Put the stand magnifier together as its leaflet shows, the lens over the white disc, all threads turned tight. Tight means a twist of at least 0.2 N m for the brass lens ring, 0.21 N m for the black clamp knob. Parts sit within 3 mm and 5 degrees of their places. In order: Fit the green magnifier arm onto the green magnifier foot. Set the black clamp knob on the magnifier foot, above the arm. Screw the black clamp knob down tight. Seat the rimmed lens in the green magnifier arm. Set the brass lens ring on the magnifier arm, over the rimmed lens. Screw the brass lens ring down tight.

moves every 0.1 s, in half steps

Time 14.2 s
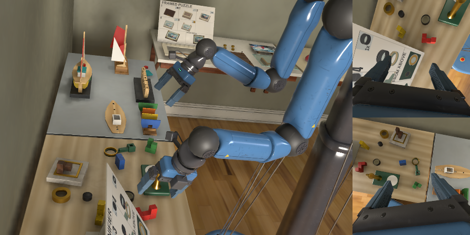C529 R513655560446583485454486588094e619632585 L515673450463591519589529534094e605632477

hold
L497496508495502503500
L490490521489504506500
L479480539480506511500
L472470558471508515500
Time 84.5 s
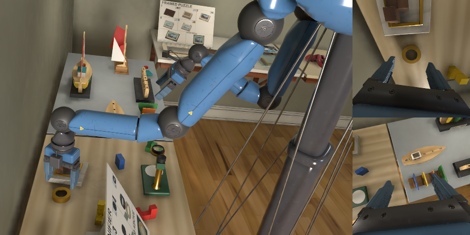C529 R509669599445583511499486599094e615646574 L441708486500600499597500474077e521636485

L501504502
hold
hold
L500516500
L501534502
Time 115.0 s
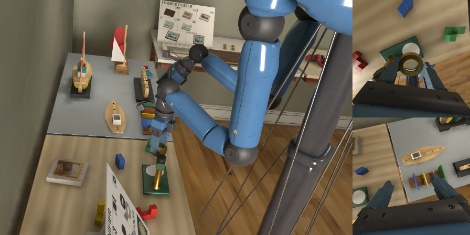C529 R509669600445583511499487599094e615646574 L516692532500600501546499589058e572645475

hold
hold
L500500500498500501500
hold
hold
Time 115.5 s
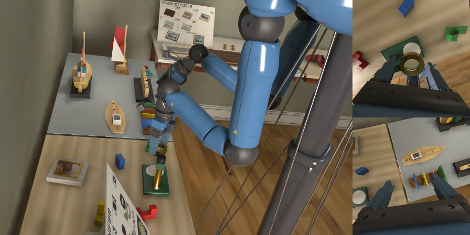C529 R509669599445583511499486599094e615646574 L516692531500600500546500589071e572645475

hold
hold
L495482504502500501500
L486464510508498506500
L467450529517496516500
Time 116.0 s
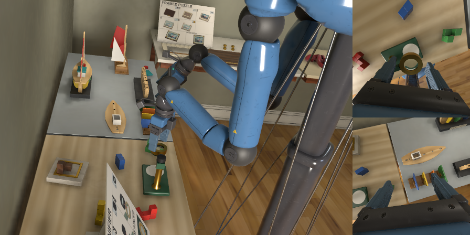C529 R509669599445583511499486599094e615646574 L514689532498600503545499589071e571646475

L448440547525494526500
L433434562533492532500
L427436570537490533500
L432442567534490529500
L443450559528492523500
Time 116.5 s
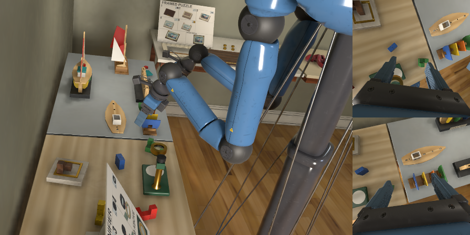C529 R509669599445583511499486599094e615646574 L497672549470591530540484590071e568646479

L463466543521494513500
L479478527512494505500
L491490513505496503500
hold
hold
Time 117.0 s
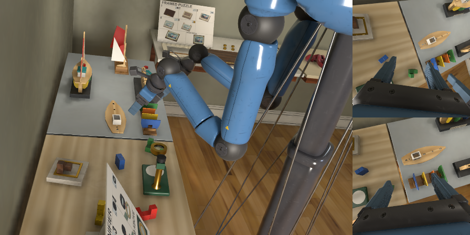C529 R509669600445583511499486599094e615646574 L491666556463585537538477590071e565646481

L500498500
hold
hold
hold
hold
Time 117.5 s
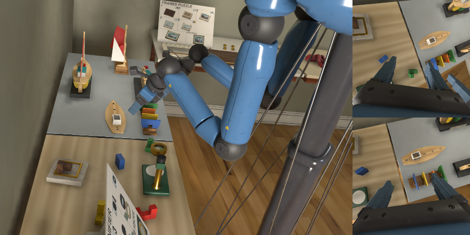C529 R509669599445583511499486599094e615646574 L491666556463585537538477590071e565646481

hold
hold
hold
hold
hold
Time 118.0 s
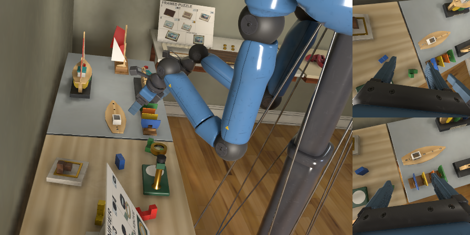C529 R509669599445583511499486599094e615646574 L491666556463585537538477590071e565646481

done
